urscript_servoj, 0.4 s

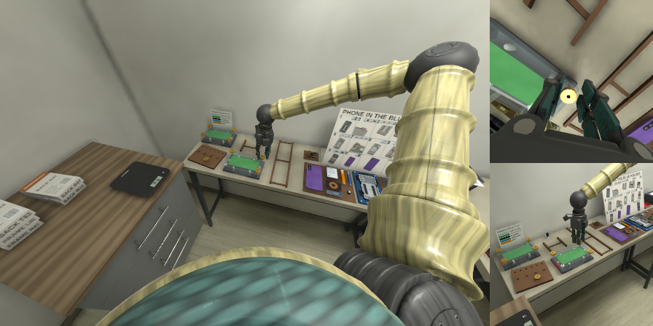R joints 124 49 38 109 -76 -61 -119, 697 -322 73, -1 -1 -100, -25 -97 1, 32. Torso joints 663. Base. Head -19 46. Camera 126 -27 663, 66 -23 -72, -33 -95 0
servoj([2.1602, 0.8592, 0.6588, 1.9077, -1.3241, -1.0598, -2.0758])
rq_move(182)
set_torso([0.663])
set_base([0.000, 0.000, 0.0000])
set_head([-0.3313, 0.8025])

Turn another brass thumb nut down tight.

servoj([2.1754, 0.8622, 0.6501, 1.9634, -1.3476, -1.0531, -2.0210])
rq_move(184)
set_torso([0.664])
set_base([0.000, 0.000, -0.0017])
set_head([-0.3288, 0.8023])
